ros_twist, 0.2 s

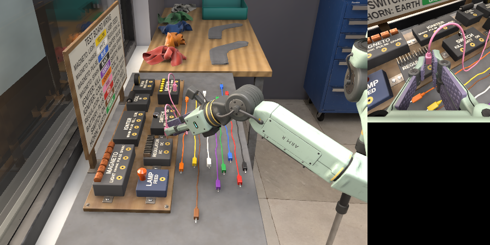R 769 87 101, 71 -42 -57, -51 -86 0, 11. Base. Camera 697 854 594, 5 -85 -52, -100 -4 -2

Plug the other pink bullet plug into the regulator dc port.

twist: {linear: {x: 0.006, y: -0.014, z: -0.054}, angular: {x: -0.04, y: -0.02, z: -0.01}}
gripper: {position: 0.000}
cmd_vel: {linear: {x: 0.000, y: 0.000}, angular: {z: 0.00}}
